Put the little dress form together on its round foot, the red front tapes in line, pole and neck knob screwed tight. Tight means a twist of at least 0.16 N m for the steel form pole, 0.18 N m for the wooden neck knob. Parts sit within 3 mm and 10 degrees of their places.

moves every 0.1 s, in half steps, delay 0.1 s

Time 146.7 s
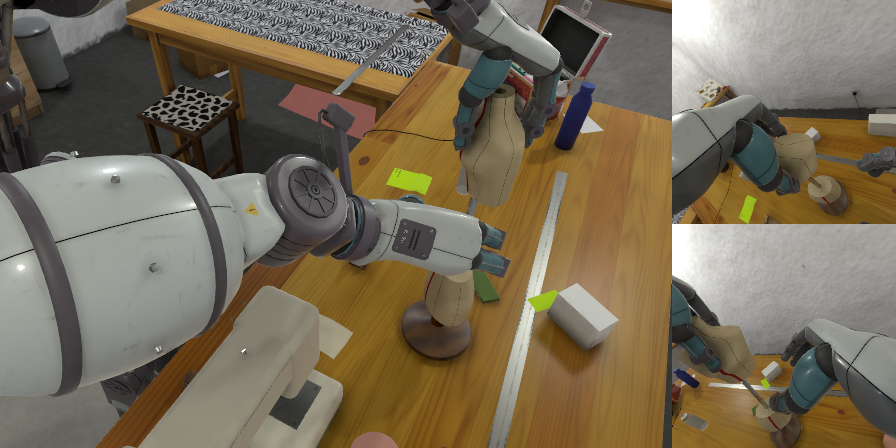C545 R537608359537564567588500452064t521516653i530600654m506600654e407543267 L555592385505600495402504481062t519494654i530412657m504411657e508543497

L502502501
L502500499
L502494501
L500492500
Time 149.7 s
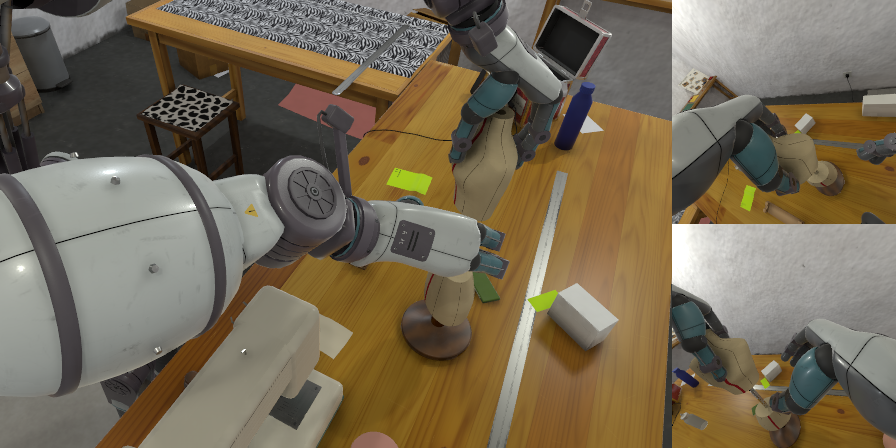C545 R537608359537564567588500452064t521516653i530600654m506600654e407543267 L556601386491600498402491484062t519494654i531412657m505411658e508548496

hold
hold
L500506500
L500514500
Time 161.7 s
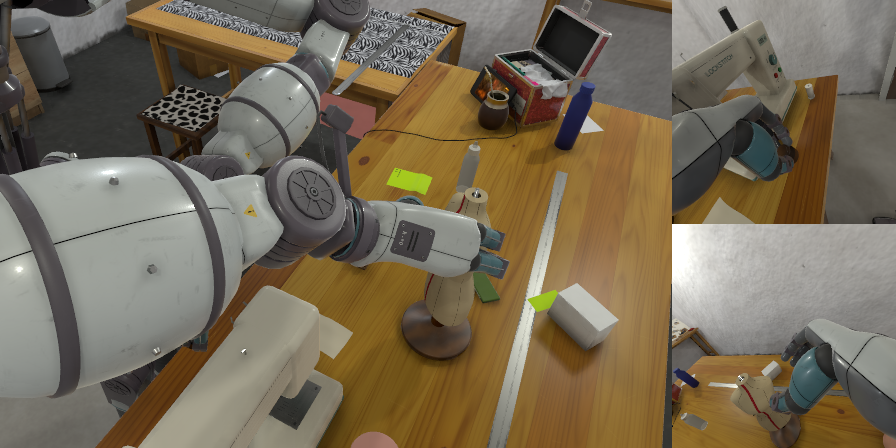C545 R537608359537564567588500452064t521516653i530600654m506600654e407543267 L444677370481598493484504599017t521461653i534424654m509423654e502601497

L548436573499478535500
L559432564504480532500
L568430554505480528500
L572428547506478524500e491408564
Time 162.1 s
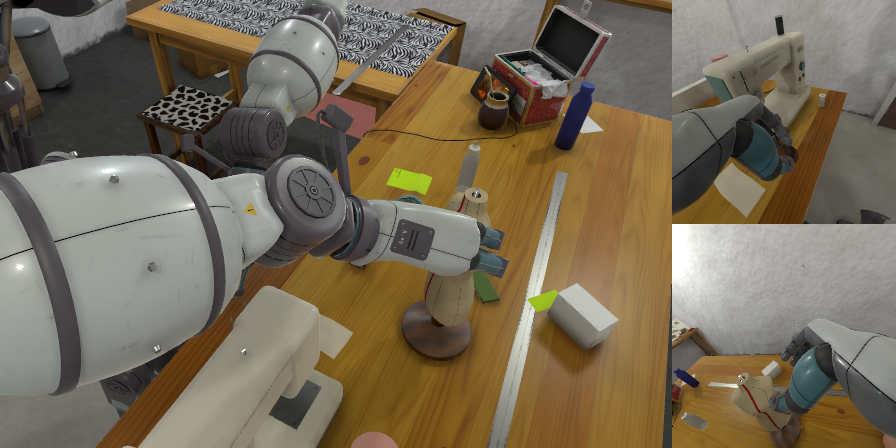C545 R537608359537564567588500452064t521516653i530600654m506600654e407543267 L456662386459590487466498594017t521461653i534424654m509423654e499582525

L576428540507474521500e489420555
L578428532508470517500e485432548
L580432524507466512500e485448541
L583432516506462508500e484458535
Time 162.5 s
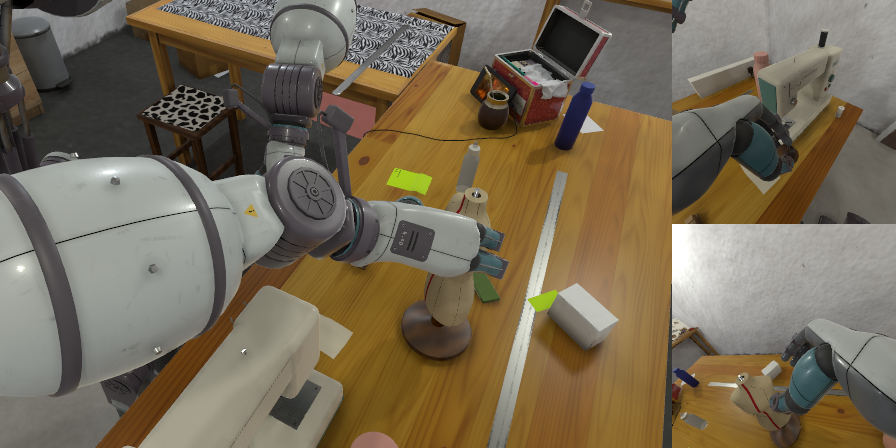C545 R537608359537564567588500452064t521516653i530600654m506600654e407543267 L472647393452585481447489584017t521461653i534424654m509423654e496568537

L582438510506456508500e486470527
L584434504505452505500
L581436499505446504500
L580440495507442504500
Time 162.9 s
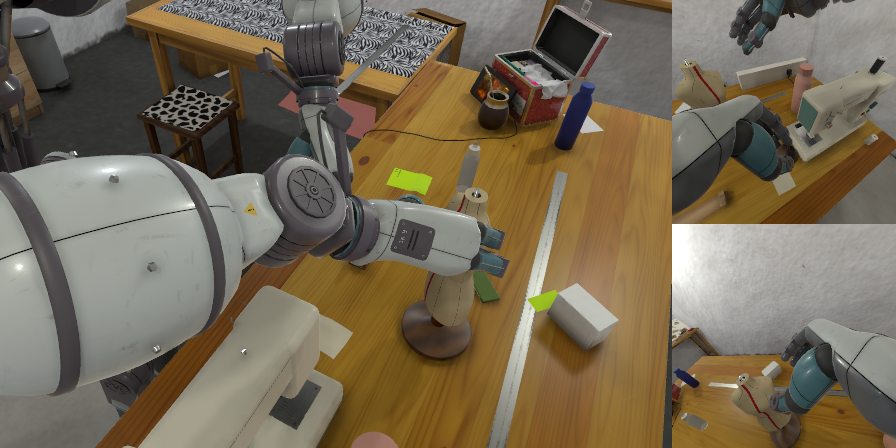C545 R537608359537564567588500452064t521516653i530600654m506600654e407543267 L490633393456584468423482561017t521461653i534424654m509423654e493563541

L582440489507438506500e511474482
L582440487509436507500e517466467
L580438487512438509500e523458452
L580438487518442511500e530446438
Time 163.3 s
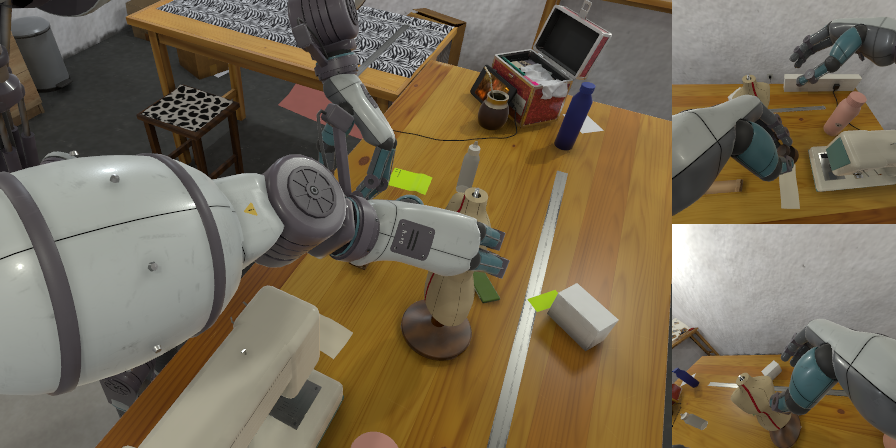C545 R537608359537564567588500452064t521516653i530600654m506600654e407543267 L505622391466584457407475526017t521461653i534424654m509423654e495558538

L584436488528450512500e532432422
L586436490537458510500e532422405
L588436491543464501500e528414391
L590446489549468495500e525418378
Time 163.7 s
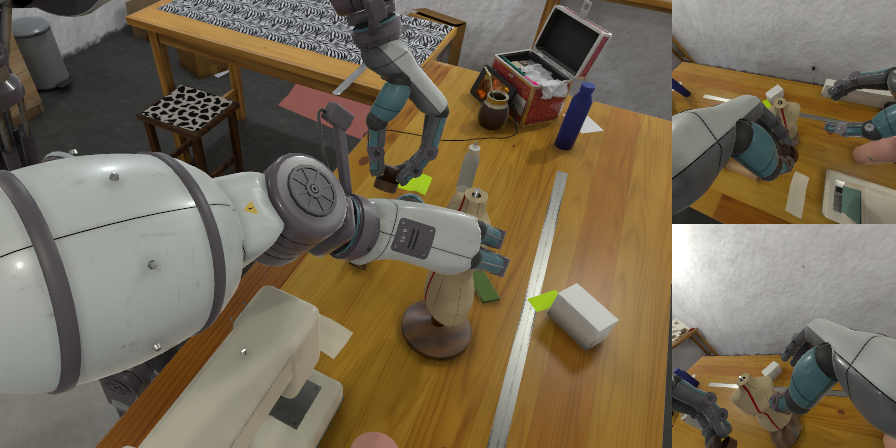C545 R537609359536565567588501452064t521516653i530600654m506600654e407543267 L526608390474591467407467482017t521461653i534424654m509423654e502542518

L592448484549470487500e518420366
L591458479548470478500e511430362
L582472479540472474500e506446373
L570484480532476474500
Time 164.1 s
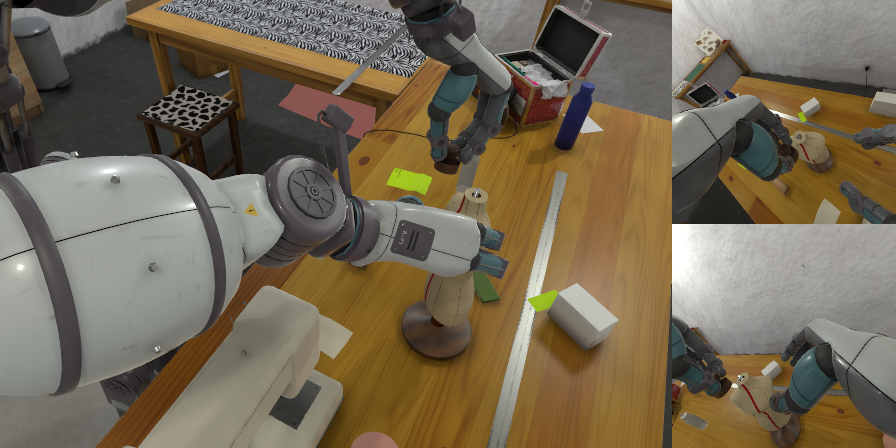C545 R537608359537564567588500452064t521516653i530600654m506600654e407543267 L543600388488599490411485458017t521461653i534424654m509423654e505530499

L545498487522484479500
L525502492512492487500
L511504499
hold
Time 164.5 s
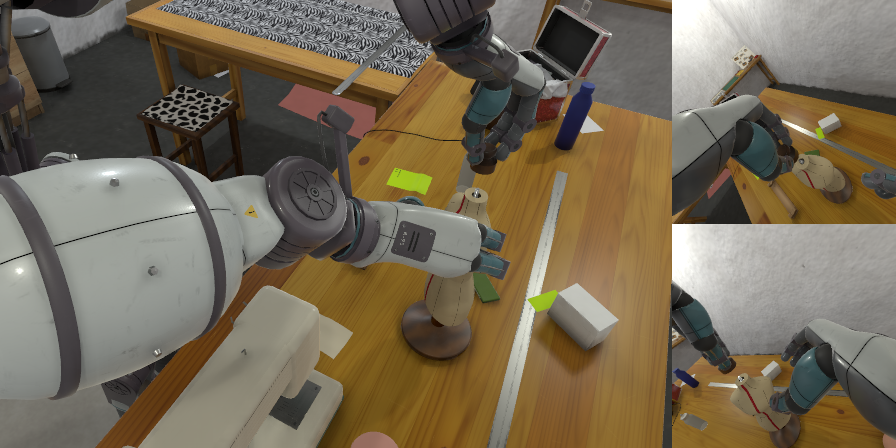C545 R537608358537564567588500452064t521516653i530600654m506600654e407543267 L553600386500600502415501448017t521461653i534424654m509423654e505526482

L500500500502500499500
hold
hold
L500502500
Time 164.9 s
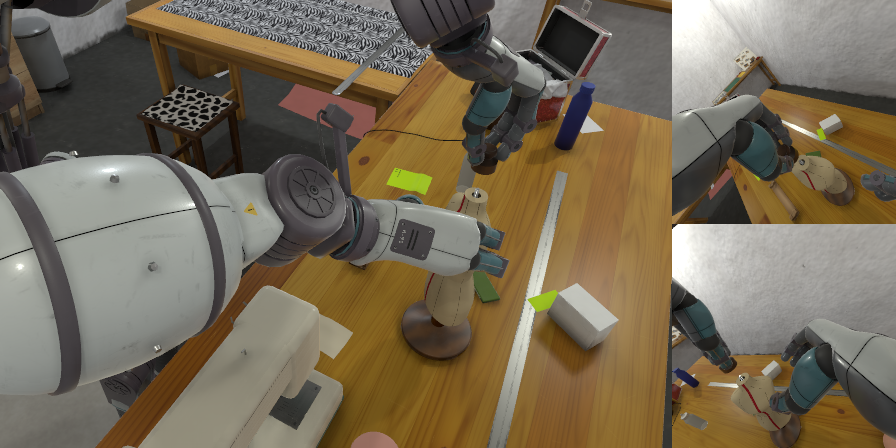C545 R537608359537564567588500452064t521516653i530600654m506600654e407543267 L553600386500600503415502448017t521461653i534424654m509423654e505526481

hold
hold
L499502502
hold
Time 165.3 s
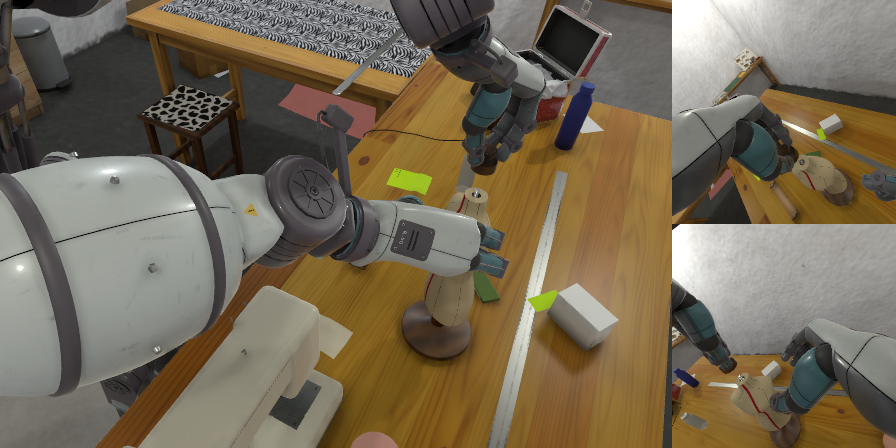C545 R537608359537564567588500452064t521516653i530600654m506600654e407543267 L553600386500600503415502448017t521461653i534424654m509423654e505526482

hold
hold
L500506500m500504499
L501514498
L502524499499500502500
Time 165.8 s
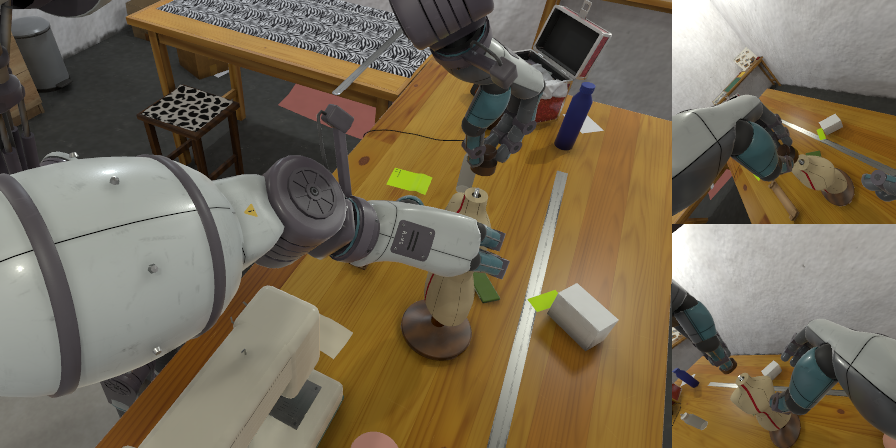C545 R537608359537564567588500452064t521516653i530600654m506600654e407543267 L553600386500600503415502448017t521461653i534424654m509423654e505526482

L503530497501500502500
L502530499501500502500
L502524499501500502500t501490497e502508492
L502516499e499502496
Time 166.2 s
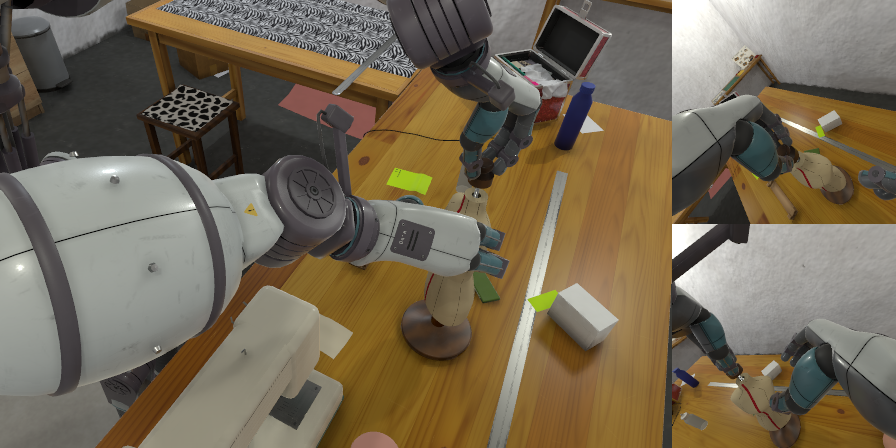C545 R537609359537564567588500452064t521516653i530600654m506600654e407543267 L553607386499600504415501448017t521461653i534424654m509423654e506530480

L501512498
L498512499
L500514500
L500510500
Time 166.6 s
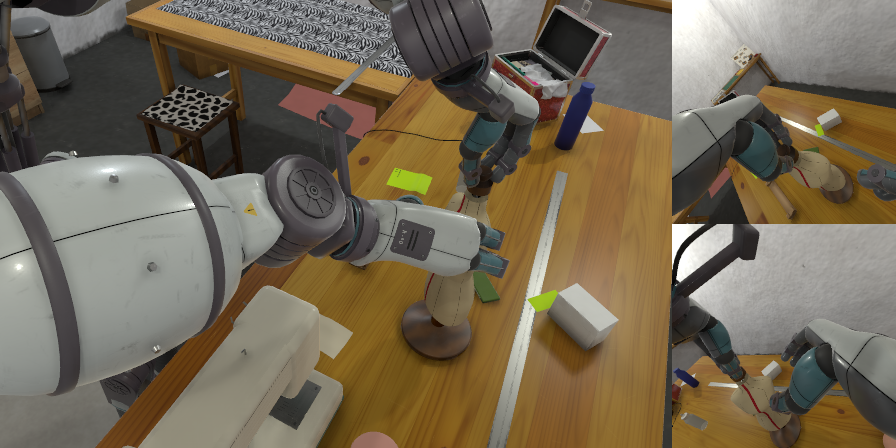C545 R537608359537564567588500452064t521516653i530600654m506600654e407543267 L553609386498600504415501448017t521461653i534424654m509423654e506530480

L500508500
hold
hold
Lt502488497i499507498
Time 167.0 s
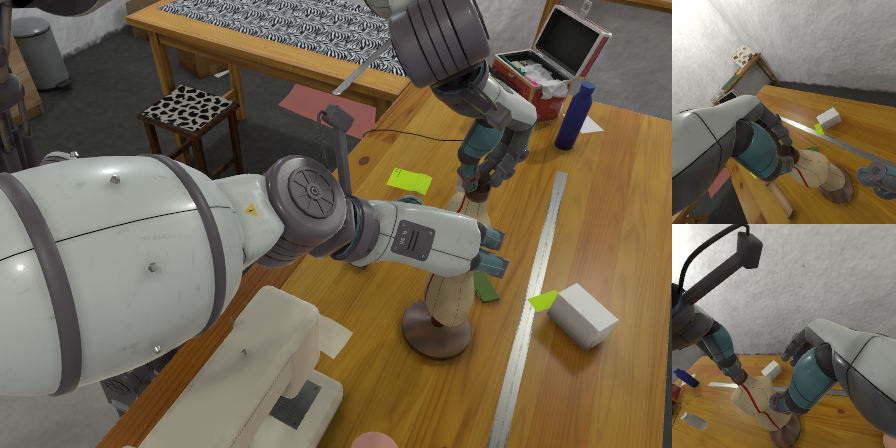C545 R537608359537564567588500452064t521516653i530600654m506600654e407543267 L553611386498600504415501448017t521461653i534424654m509423654e506531479

hold
Lt502487497m500505498
hold
L501500498
Lt501489497
Lt501490497m500504498
Li499506499m500504499
Lt501491498
Li499506498
Re499508498 Lm500503499
Re495524495 L501500498t501492498i499505498
Re492538492 Lt501493498i499504498m500502499
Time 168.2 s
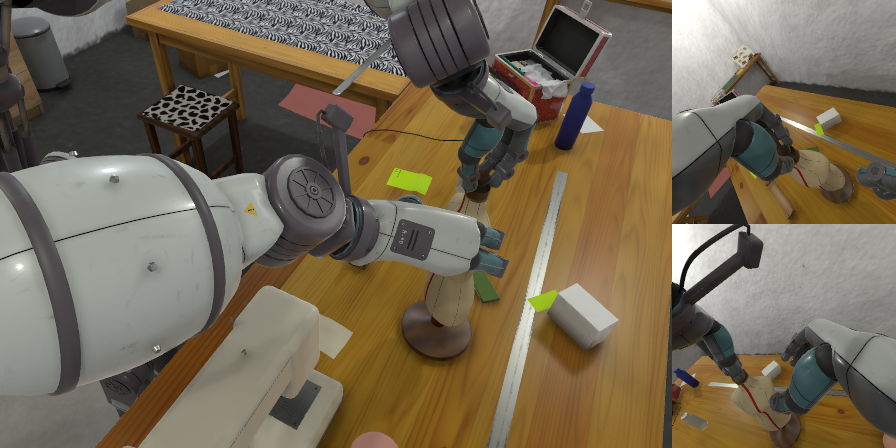C545 R537608359537564567588500452064t521516653i530600654m506600654e407543267 L553611386498600504415501448017t521461653i534425654m509424654e506532479

Re493542494 Li499504499
Re491542493
Re491542493 Lt502490498i499506499m500503499
Re491542493 Li499506498m500504499
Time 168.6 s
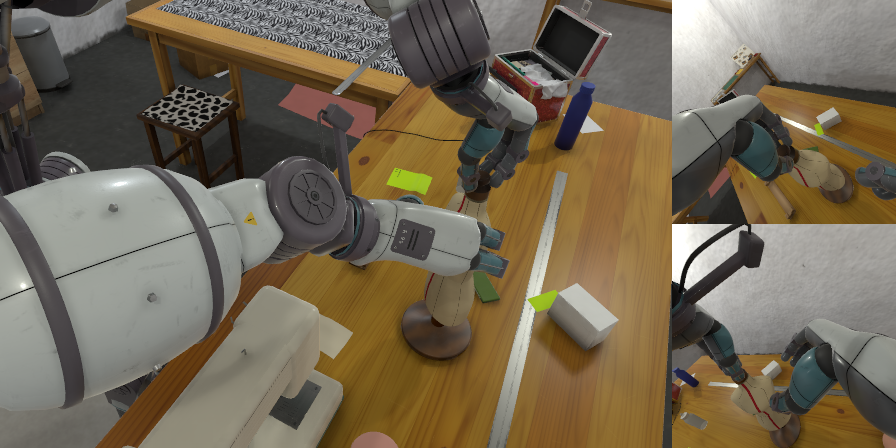C545 R537608359536565567588500452064t521516653i530600654m506600654e405553265 L553611386498600504415501448017t521461653i534424655m509423654e506532479

Re493544496
Re492542498 Lt502492498
Re492542498 Li499505498m500503499
Re494542498 Lt501494498
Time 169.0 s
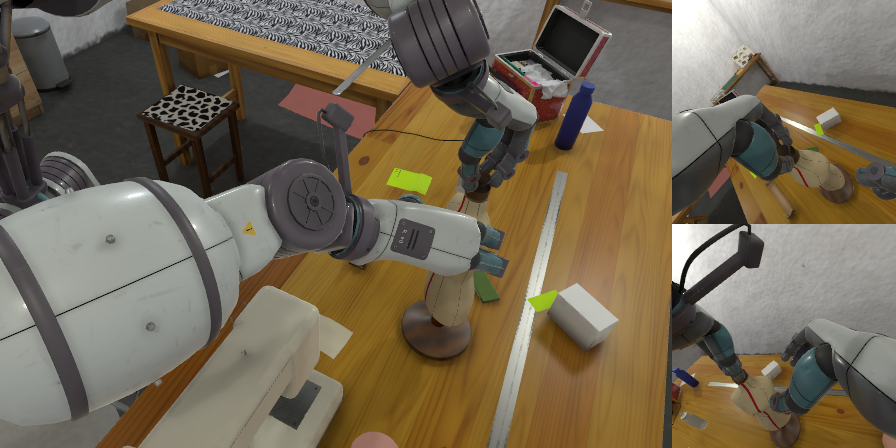C545 R537608359536565567588500452064t521516653i530600654m506600654e404562264 L553611385498600504415501448017t521461653i534424654m509423654e506531479

R501502498e494542498 Li499504499m500502499
Re494542500
Re493542502 Lt502491498i499505499m500503499
Re495542503 Lt502489498i499506498m500504499
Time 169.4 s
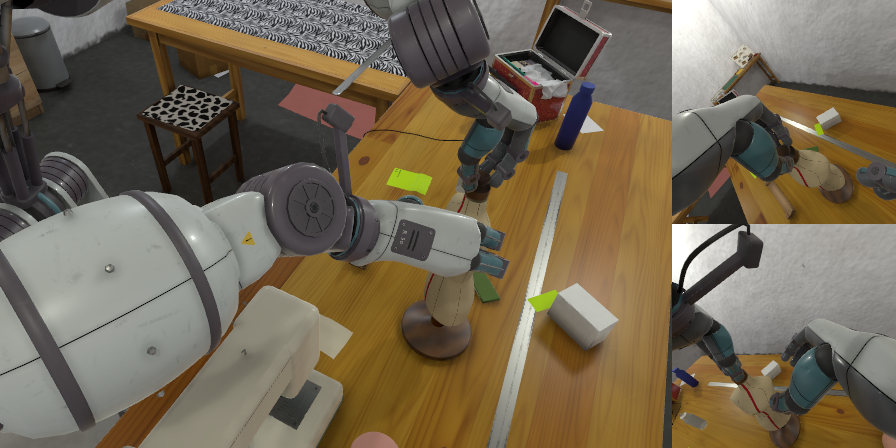C545 R537608359536565567588500452064t521516653i530600654m506600654e403571264 L553611386498600504415501448017t521462653i534424654m509423654e506531479

Re495542503
Re498544506 L500500500
Re496542505 Lt502492498
Re496544507 Lt501493498i499505499m500503499
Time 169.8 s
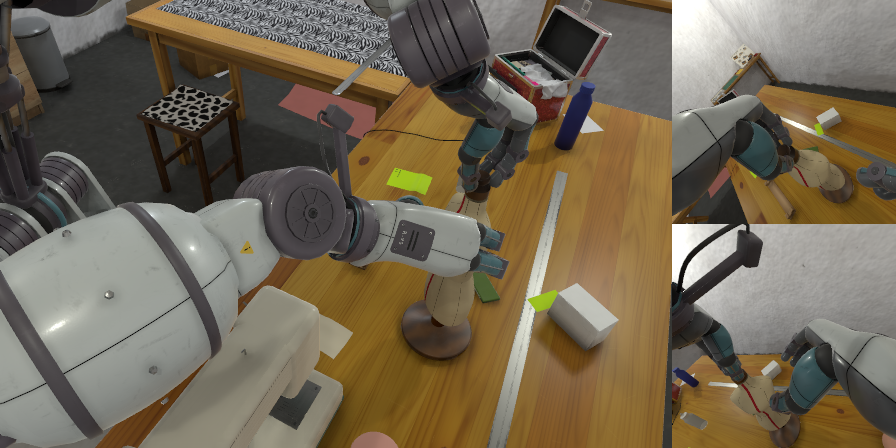C545 R537608359536565567588500452064t521516653i530600654m506600654e402579265 L553611386498600504415501448017t522461653i534424654m509423655e506532479

Re496546507 Lt501495498
R500500500e497546510 Lt501495499i499504499m500502499
Re497546510 Lt501495499i499503499
Re497546512 Lt502494499i499503499
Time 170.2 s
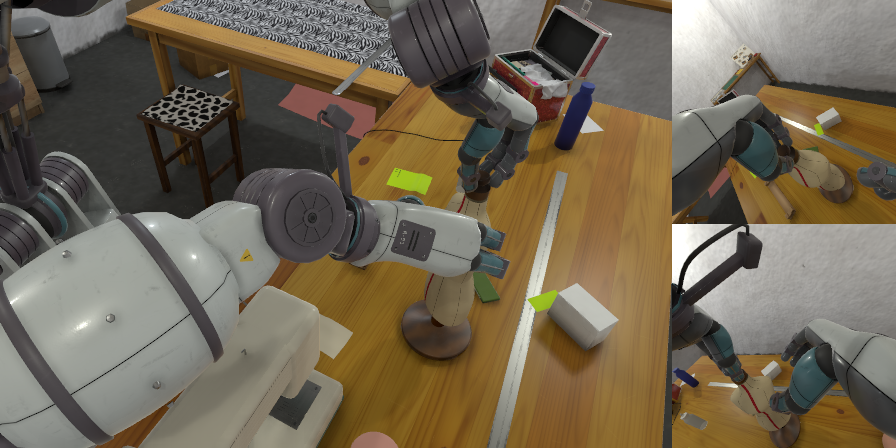C545 R537608359536565567588501452064t521516653i530600654m506600654e401589267 L553611386498600504415501448018t521462653i534424655m509423654e506532479

R501502498500502500500e499538510
Re500520506
hold
hold
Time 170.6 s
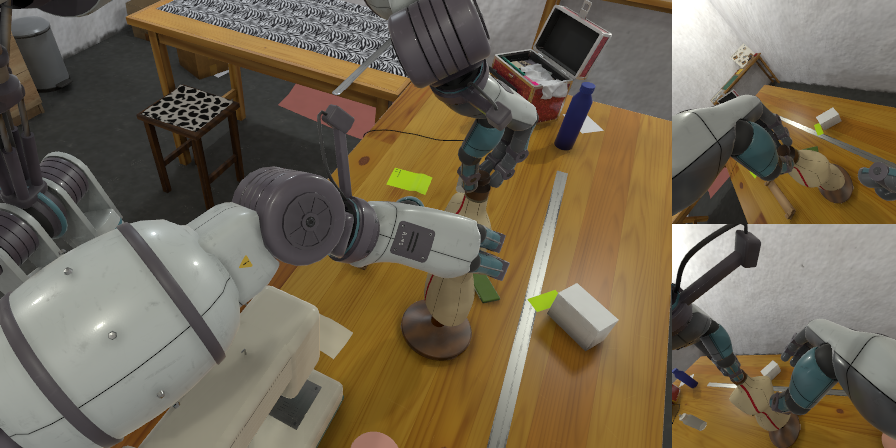C545 R537609359537565567588501452064t521516653i530600654m506600654e401594268 L553611386498600504415501448018t522461653i533424655m509423654e506532479

hold
hold
R477512500505508497500
R453522504512518493500
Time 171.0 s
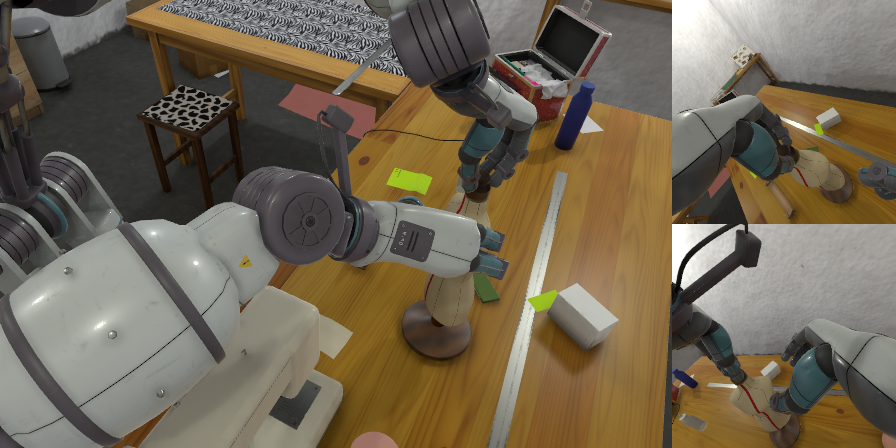C545 R537608359537564567587500451064t521516653i530600654m506600654e401594268 L553611386498600504415501448018t522461653i533424655m509423654e506532479

R428530511516526486500
R417532523515530481500e432546500
R420528551504526476500e458562516
R432520581493520471500e492590537
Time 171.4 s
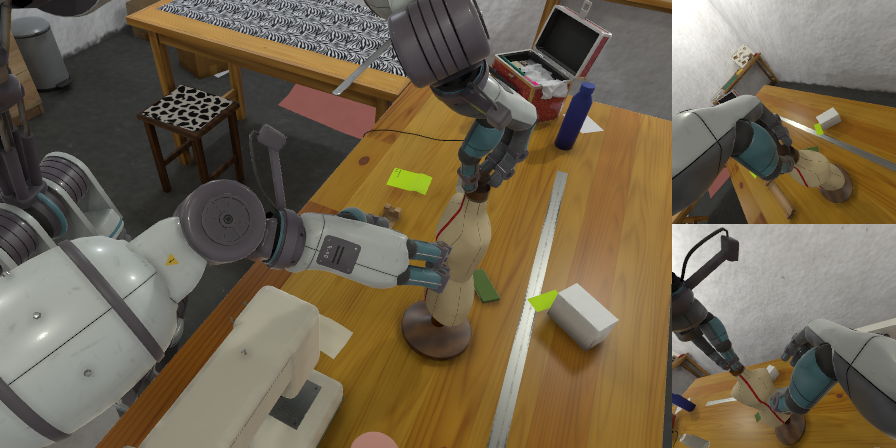C545 R521615363558552562575495434064t521516653i530600654m506601654e387604268 L553611385498600504415501448018t522461653i533424655m509423654e506531479

R450528600485524471500e527626568
R463540606480530474500e552648597
R474556601479536478500e559656624
R485572591478540482500e553652641
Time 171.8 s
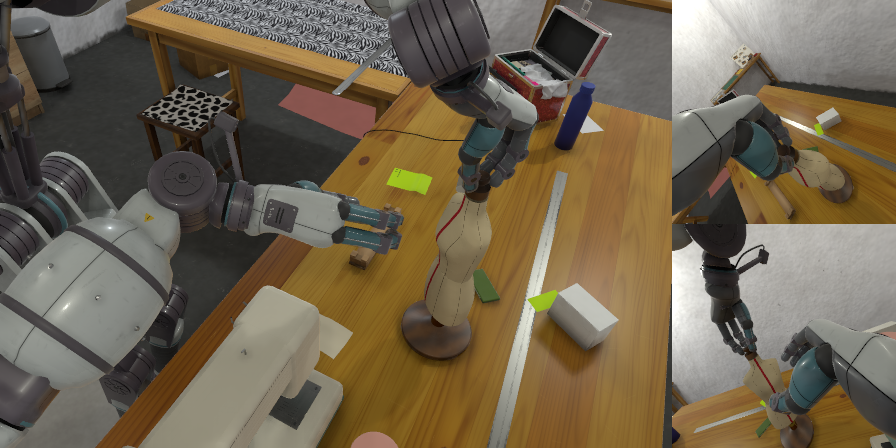C545 R513622382578546542558473423064t521516653i530600654m506601654e395632286 L553611386498600504415501448018t522461653i533424655m509423654e506532479

R501584579479542484500e547634648 Lt500495498i499504498
R517596567483544485500e541612646
R534600549487542488500e536586634
R550600530490540491500e532562619 Lt501490498i499506499m500504499
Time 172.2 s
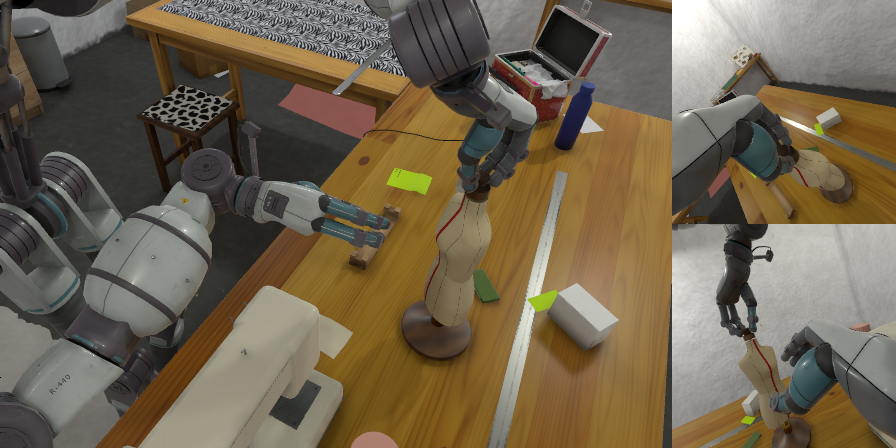C545 R516641394591541511529458414064t521516653i530600654m506601654e403656315 L553611386498600504415501448018t522462653i533424654m509423654e506532479

R559602512499538498500e531548608 Lt501486496i499508498m500506498
R560604502508536502500e528540603 Lt501485496m500507498
R554604498517538505500
R546604500527542507500 Lt501488497m500506498
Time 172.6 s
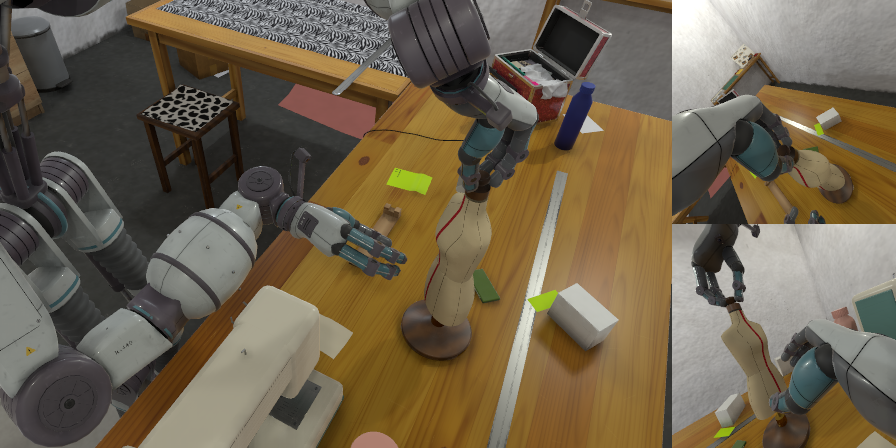C545 R529662394591540488504462408064t521516653i530600654m506601654e408665337 L553611386498600504415501448017t522461653i533424654m509423655e506531479

R534608503532542511500 Lt501489497i499507498m500505498
R530602504532540513500 Lt500490497i499506498
R535588499524532511500 Lt500491498m500504499
R546568490514520508500 Li499505499
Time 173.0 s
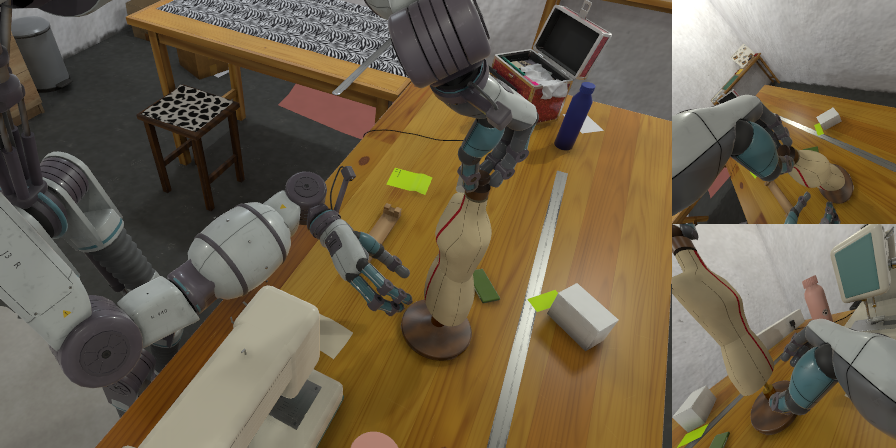C545 R536683394582550473480482404064t521516653i530600654m506601654e411670361 L553611386498600504415501448017t522461653i533425654m509423655e506532479

R552552483 Lt500492498
R555544482e534486513
R544538485e528488505 Lt500493498i499504498m500503498
R523530492e515494504 Lt500494499i500504499m500502499
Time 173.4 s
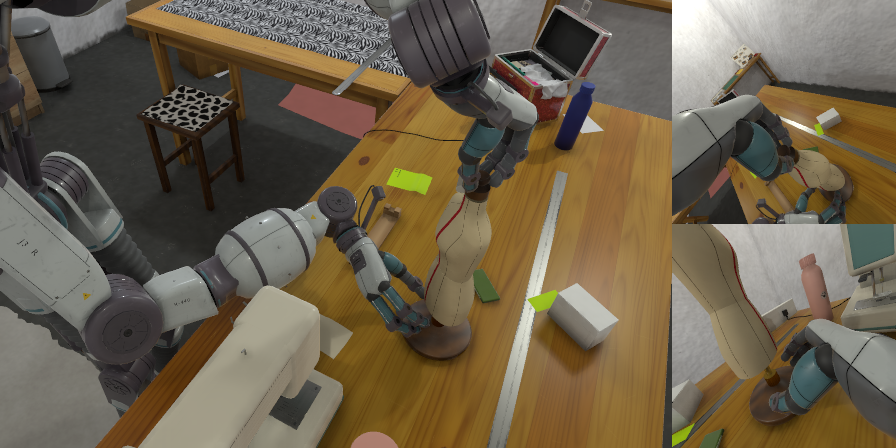C545 R546692390581552471477483404064t521516653i530600654m506601654e416668366 L553611386498600504415501448017t522461653i533424655m509423655e506531479

R509524496 Lt500495499i500503499
R502516499 Lt500492498i499504499m500503499
R501514498
Rt497499500 Lt500494499
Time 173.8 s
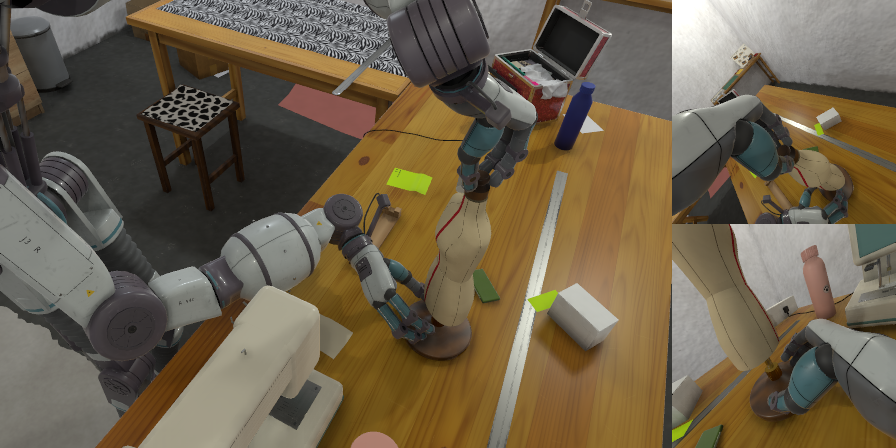C545 R548696390581552472477484404064t524517653i530600654m507601654e418667367 L553611386498600504415501448017t522461653i533424655m509423655e506532479

Rt496498500
Rt495498499
Rt494498499m498499500 Lm500503499
R503512497t493497500 L502500499500502500500t500490497i499506498m500505498
Rm497499501 L502500499500506500500t501483495i499509497m500508497
R503514497t492497500m497498501 L502500501500518500500t501482495i499510497m500509497
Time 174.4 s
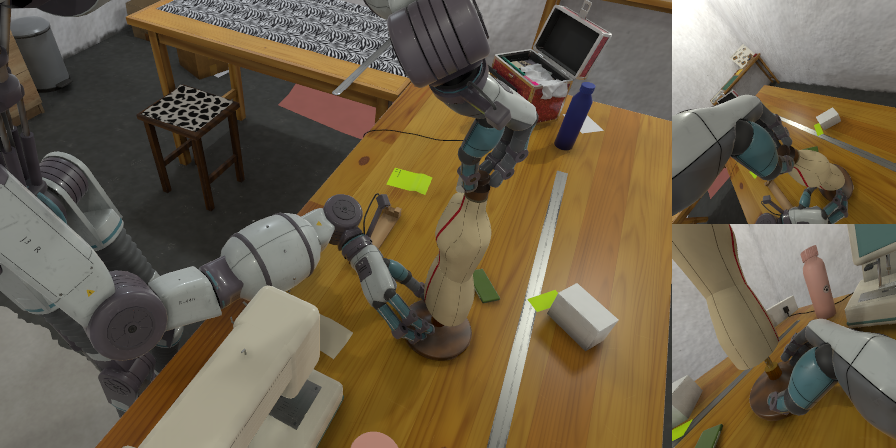C545 R548696390581551472477483404064t524517653i530600654m507601654e418668367 L553611385498600504414501449017t522460653i533424654m509423655e506532480

R503516497 L502500501500536500500t501482494m500509496
Rt491497500 L502500501500562500500e495490563
Rt491497500 L502502501498586499500t501484495
Rt490496499 L502502501498602501500e489504607
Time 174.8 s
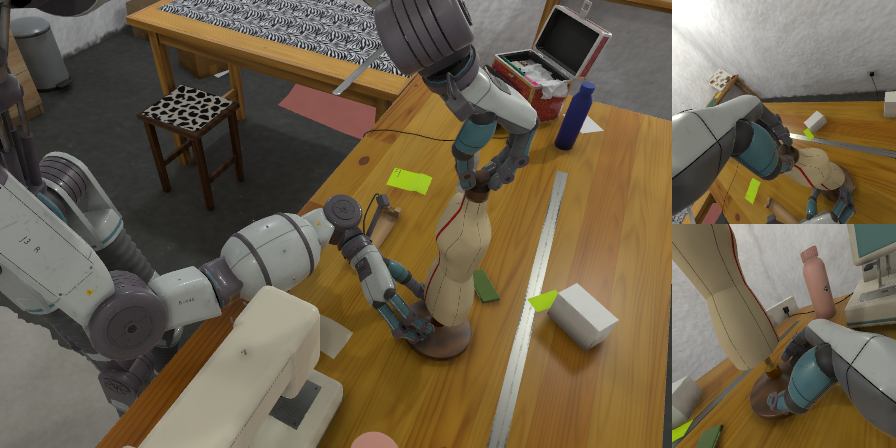C545 R548695390581551472477483404064t524517654i530600654m506601655e418667367 L552611386500600506401501489016t522460653i534424654m509423654e506531491

R503518497t490496499m497498500 L504502501498606501500
Rt489496499 L504502501498600501500e487518594
L504500501498588501500e485506570
Rt488495499 L502500499498578501500
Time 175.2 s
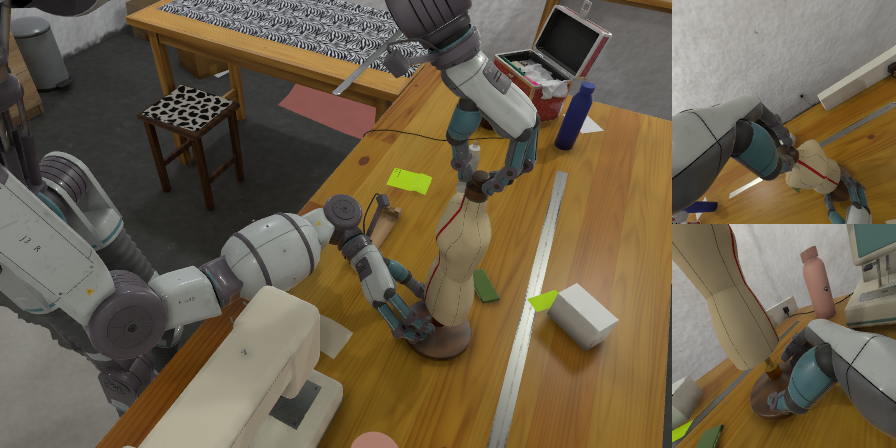C545 R548695390581551471477483404064t524517653i530600654m506601654e418668367 L552611386503600505417500556016t522460653i534425654m509423654e503533509

L502500499498574501500e493518542
Rt488495499 L504502499498568501500
Rm497497501 L504502499498564501500
Rt487495499 L504500499497564503500e505540512
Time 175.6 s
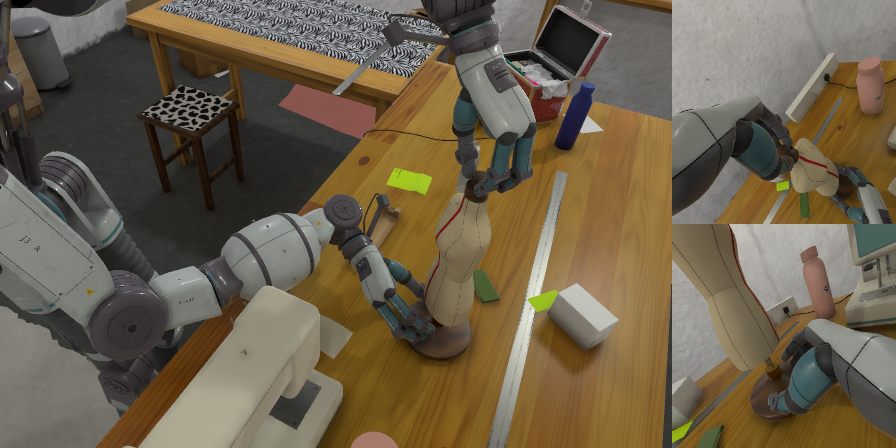C545 R548695390581551471477483404064t523516653i530600654m506601654e418667367 L552611386505600502454500589016t521461653i534425654m509423654e503538515

L502500499497564503500e506538500
Rt487495499 L502500499499562502500
L502500499500562500500
Rt487495499 L502500499499570502500e516556465
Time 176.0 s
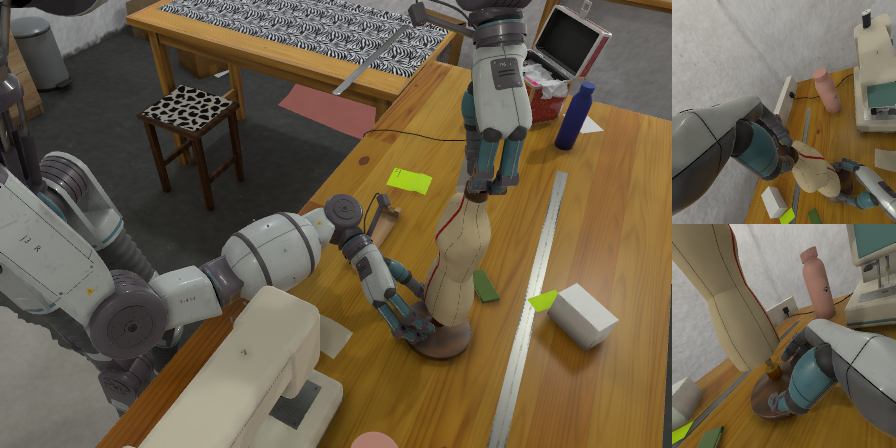C545 R548695390581551471476483404064t522516653i530600654m505601655e418667367 L552611386505600499498501600016t521461653i534425654m509423654e504548514

Rm498497500 L504500499499578502500
Rm499497500 L505500497502586501500
Rt487495499 L503500497502596501500e521528400
L503500497502606501500
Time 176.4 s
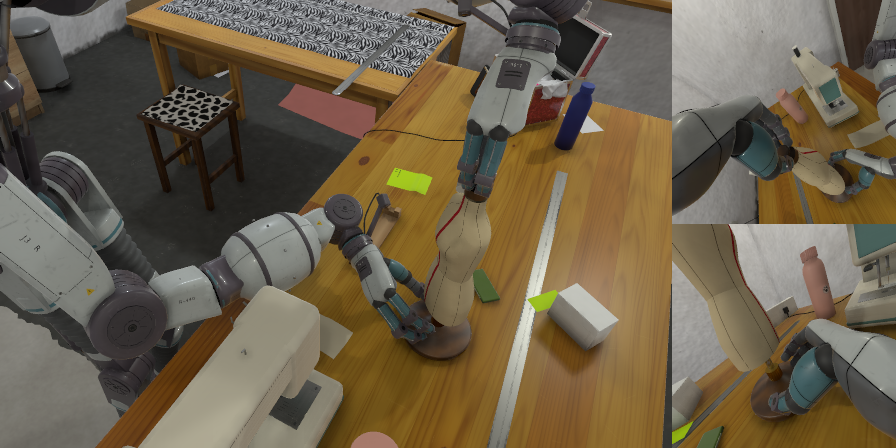C545 R548695390581551471476484404064t522516653i530600654m505601655e418667367 L553611386504600496556501583016t521461653i534425654m509424654e508557500

Rt486495499 L505500497504608501500e515504363
L503500497504608501500i498508497m499507497
L504500495506608500500e498486356
L504500495506606500500
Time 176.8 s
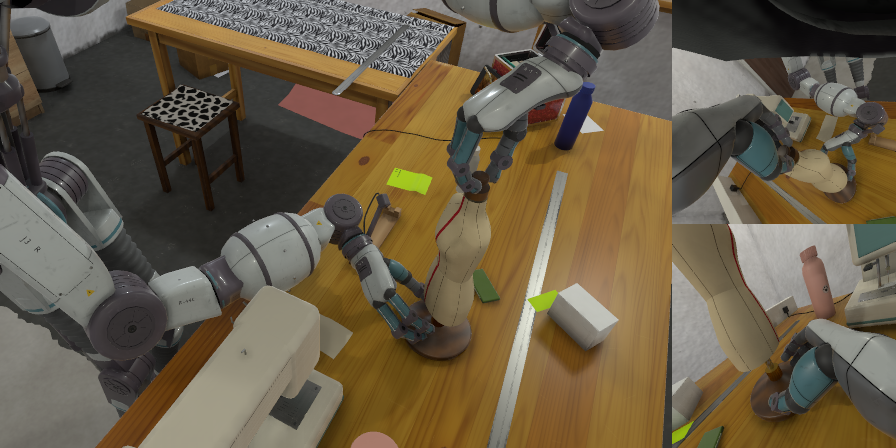C545 R548695390581551472476484404064t522516654i530600654m505601655e418668367 L553611386501600493596502529016t522461653i533425654m509424654e510559481

Rt486494498 L502500494507590498500e486462392
Rm499497499 L502500494507574498500t501481494i499509497e483432417
L503500497505568497500t500480494i499510497m500507498e478414428
L502500499504562499500e478424438
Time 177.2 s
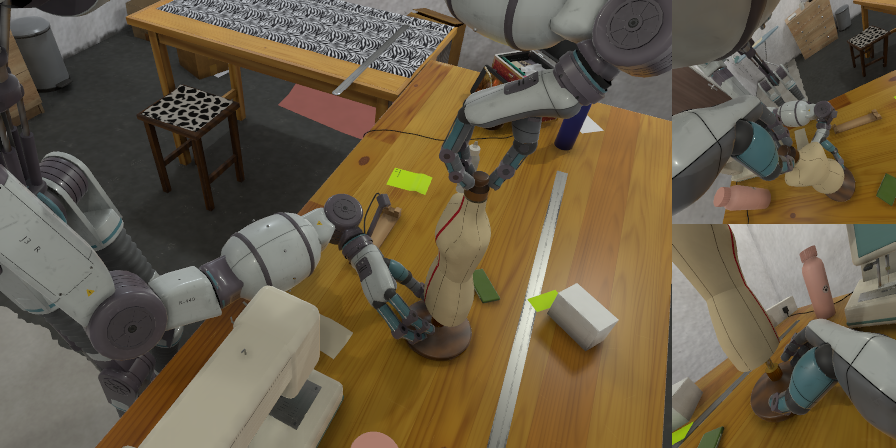C545 R548695390581551472476484404064t522516653i530600654m505601654e418667367 L553611386497600494592500461016t523461653i534425654m509425654e506547456

Rt485494499 L503500497504556499500i498510497e480440451
Rm500497500 L502502499504536499500t499482494
L502500499504516499500
Lt499484495i498509497m500506498
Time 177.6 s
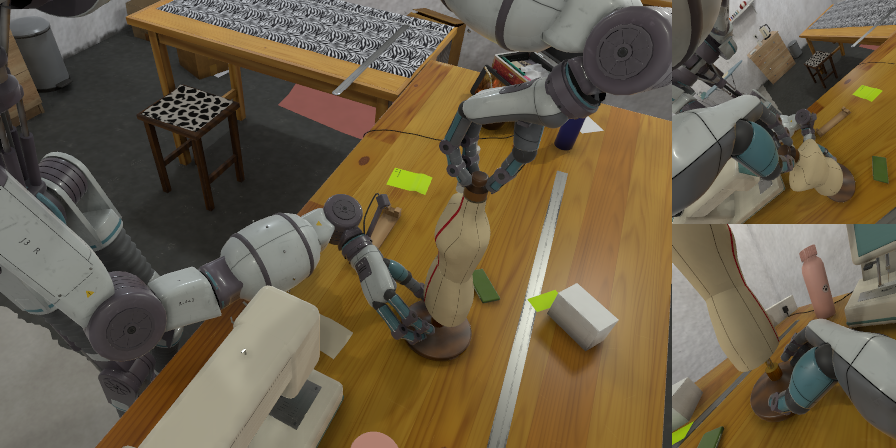C545 R548695390581551472476485404064t522516654i530600654m506601654e418668367 L553611386496600496578501438016t523461653i534425654m509425654e504540450

Rt484493498 Lm500505498
Rm499496500 Li498508497
Lt499487496i498507497m500504498
Rm499496501 Lt499495498i499503499m500502499
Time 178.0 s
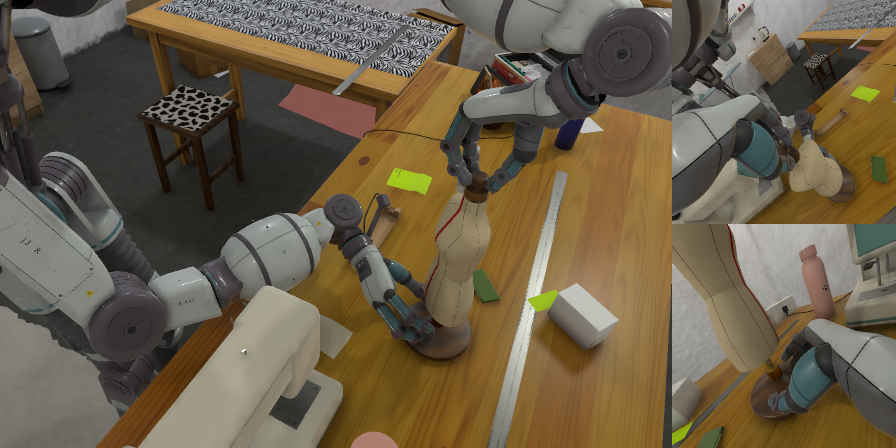C545 R548695390581551472476485404064t522516653i530600654m506601654e418668367 L553611386496600496578501438016t523461653i534425654m509424654e504540449

L502502499501498498500t500501500i501500500m500501500
L502502499501496498500i501500500m500499500
L502502501502494499500i500499500
Rt484493497 L504502501502478499500t499500500m500498500e501500504
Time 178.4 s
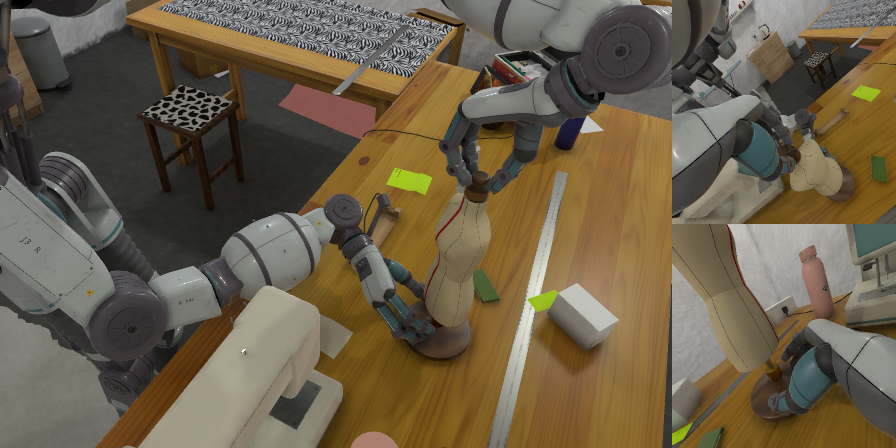C545 R548695390581551471476484404064t522516653i530600654m506600655e418668367 L553611386497600496580500439020t523464653i535423655m509424654e504539450

L504502501502458501500t500501500i499498500m500497500
L505504504500432500500t499505500i499493500m500494500e510506540
Rt484495498m500498500 L505506505499408502500t499508499i499491499m500492500
L505502505498394501500t499507499i500494500e518494600
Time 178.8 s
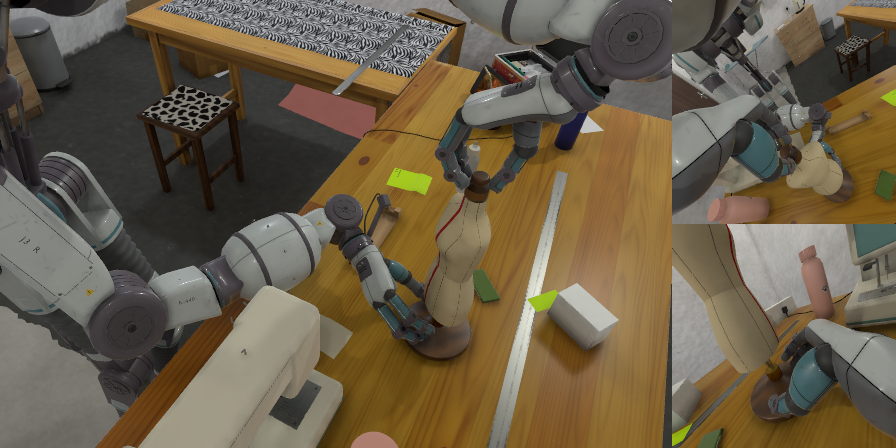C545 R548695389581551471476485404065t521514652i530600654m506599655e418667368 L553611385499600496598500481031t522468653i534416654m509417654e506541457

L503500503498390501500t499502500e516500625
Rt484495499 L503498503499390502500
Rm499498500 L502500501498390501500e502484637
Rt484495499 L502500501498390501500t500499500e489462632
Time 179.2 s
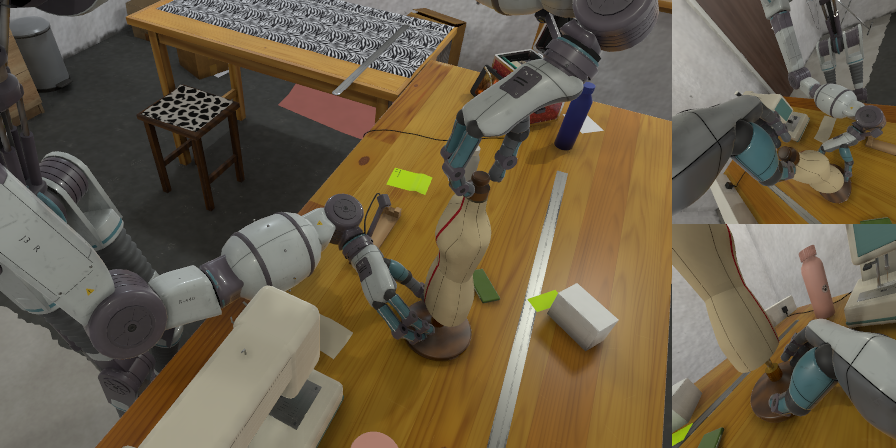C545 R548695390581551472476485404064t522516653i530600654m506601655e418667367 L553611386502600499582499557036t522471653i534414655m509414654e508538482

L502500501498390501500e479448621
L502500499496394501500e471434598
Rt485494498 L501504498496398501500
L502500499496404501500e458392534
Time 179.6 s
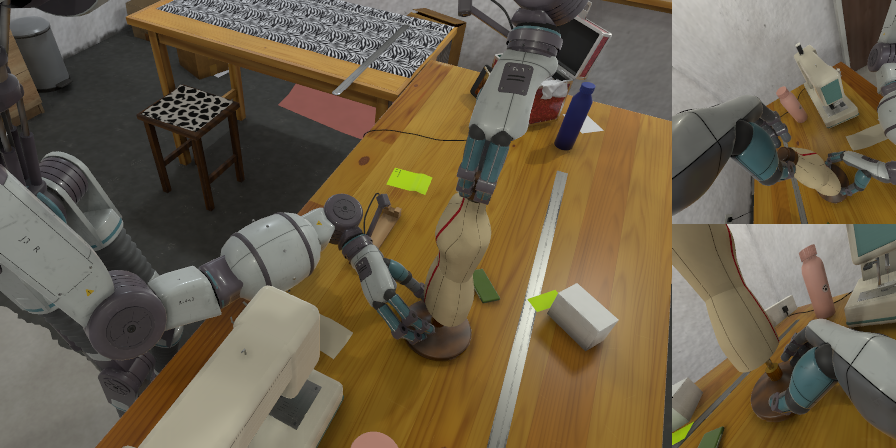C545 R548695390581551472476485404064t521516653i530600654m506601655e418668367 L552611386502600501528499596036t522470653i534414655m509414654e504529498

L501502496498410501500
L503504497498418499500
Rt485493498 L502502499499438498500e444378431
L506502502499456498500
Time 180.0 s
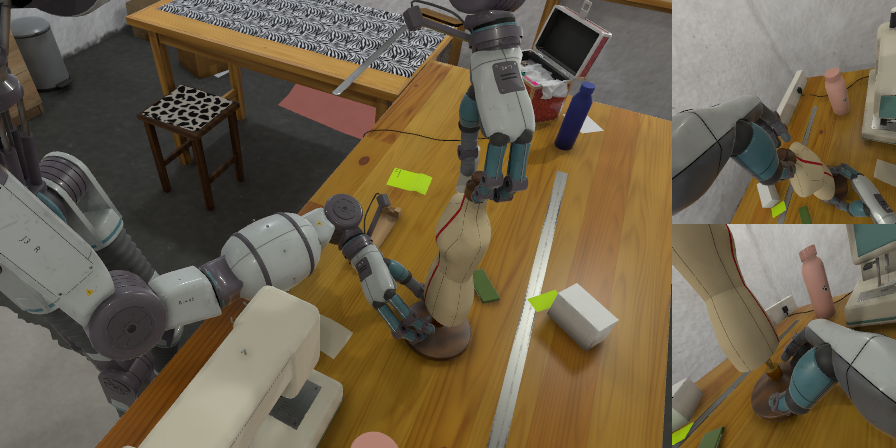C545 R548695390581551472476485404064t521516653i530600654m506600655e418668367 L552611385501600500463500593036t522470653i534414655m509414654e492499493

Rt486494498 L507502504501466498500e470446452
L507502504501470498500e482470476
L507502504500470500500e490484485
Rt487494499 L506508502500470500500e494490484
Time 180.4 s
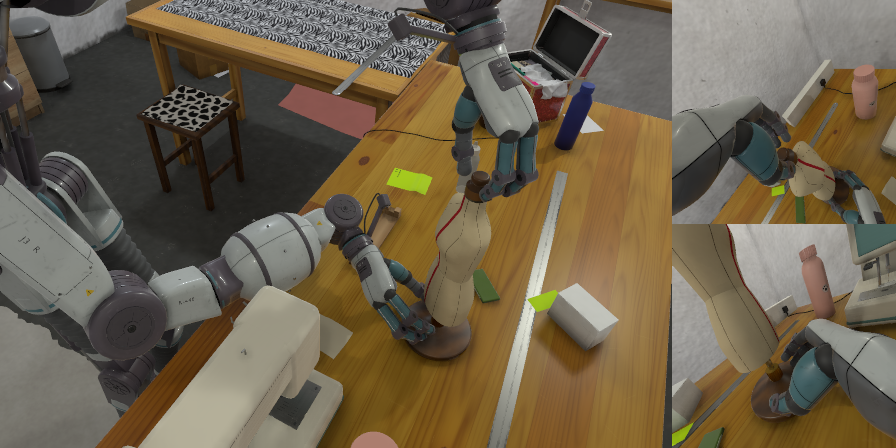C545 R548695390581551472476485404064t522516653i530600654m506601654e418668367 L552611386500600500442500582036t522470653i534414655m509414654e488492487

L507496498501470498500e489484489
L503502497500466500500e489484478
L505502497500460500500e488482476
L504506499500456500500e498492477
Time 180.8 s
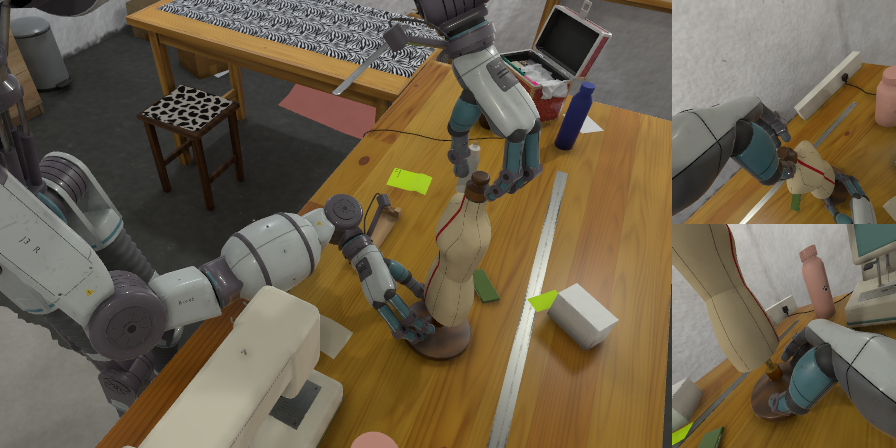C545 R548695390581551472476485404064t522516653i530600654m506600655e418667367 L552610385500600500424500565036t522470653i534414655m509414654e486488484

L506504500500456500500e503504490
Rt487494499 L506502500500454500500e510514501
L504502499500438500500e520528495
L504506499500416500500e516522465
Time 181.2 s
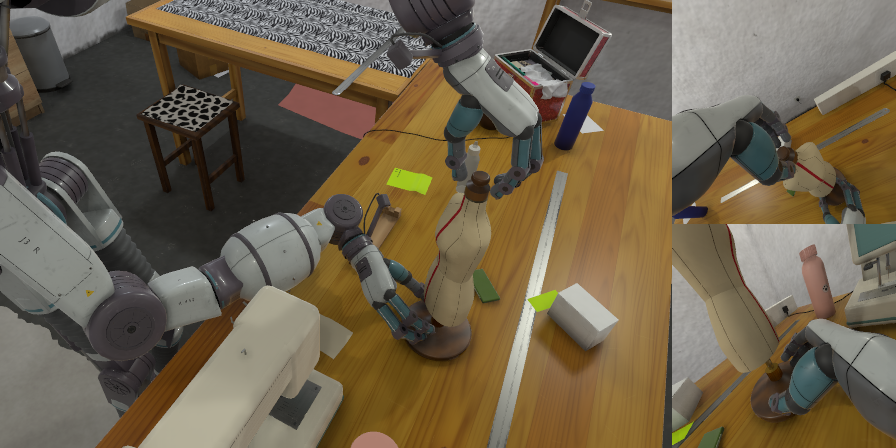C545 R548695390581551472476485404064t522516653i530600654m506601655e418667367 L552610386500600500406500533036t522470653i534414655m509414654e488491483

Rt488493499 L503506497500404500500e525538453
Rm499497499 L502502494500402500500e542568462
Rm499497499 L502506499502400501500e555598465
L505508504501394502500e543588441
